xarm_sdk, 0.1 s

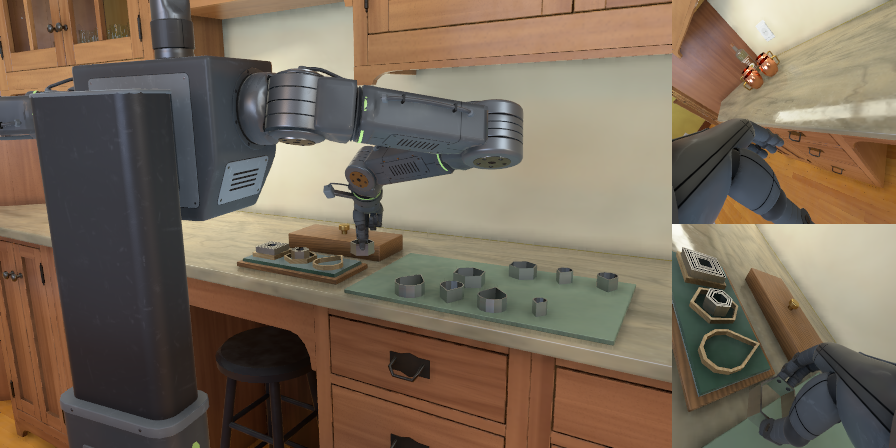R 436 -152 92, 0 0 -100, 93 38 0, 40, tips 13 13 104, 20 66 105, 5 66 105, -8 36 48, -18 35 42. L 269 541 201, 0 0 -100, -71 -70 0, 81, tips 13 10 103, 18 -89 104, 3 -90 105, -11 -90 102, -24 -88 86. Base. Camera -660 -617 403, 88 42 -22, 43 -90 -3
right.set_servo_cartesian([436.0, -151.8, 91.9, -180.0, 0.2, 112.1])
right.set_gripper_position(426)
right.move_thumb(12.6, 13.0, 104.5)
right.move_index(20.0, 66.1, 105.3)
right.move_middle(5.3, 66.0, 105.3)
right.move_ring(-8.2, 35.7, 47.6)
right.move_little(-18.1, 34.8, 42.5)
left.set_servo_cartesian([268.9, 540.6, 200.8, -179.9, -0.2, -45.3])
left.set_gripper_position(850)
left.move_thumb(12.7, 10.4, 103.3)
left.move_index(17.7, -89.0, 104.3)
left.move_middle(3.3, -89.5, 105.3)
left.move_ring(-10.5, -90.1, 102.1)
left.move_little(-23.6, -87.9, 85.7)
base.move(0.0, 0.0, 0.0)

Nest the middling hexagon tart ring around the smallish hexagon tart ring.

right.set_servo_cartesian([450.9, -81.2, 92.3, -180.3, 0.1, 112.1])
right.set_gripper_position(269)
right.move_thumb(14.4, 37.7, 98.4)
right.move_index(18.9, 53.5, 103.3)
right.move_middle(4.5, 52.5, 101.3)
right.move_ring(-8.3, 35.2, 48.2)
right.move_little(-17.6, 34.1, 43.0)
left.set_servo_cartesian([269.0, 540.8, 200.5, -180.0, -0.2, -45.3])
base.move(-0.1, 0.0, 0.0)
